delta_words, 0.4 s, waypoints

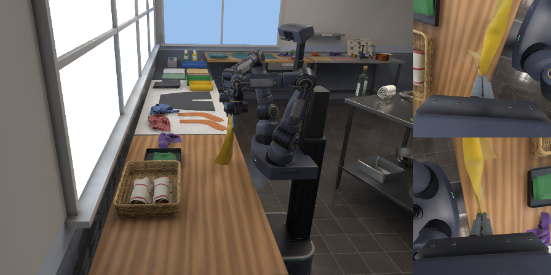R 138 631 1831, -1 99 -13, -100 -1 -2, 2. L 155 611 1608, 0 100 0, 96 0 26, 2. Base. Camera 905, 1 39 92, 100 -2 0

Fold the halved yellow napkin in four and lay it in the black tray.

R right 7 up 16 away 2 tipaway 7 ccw 2 close 2 L right 5 down 8 near 1 cw 10 open 1
